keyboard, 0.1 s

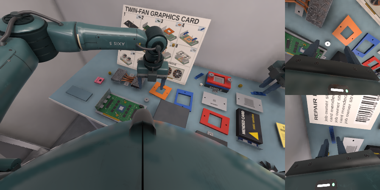R 583 431 347, 1 100 0, -9 0 -100, 26. L 38 393 329, 0 100 1, 100 0 -8, 82. Base. Head 0 54. Camera 475, 0 81 58, 100 0 0

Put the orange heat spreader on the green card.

L> d1 w1 e1 z22
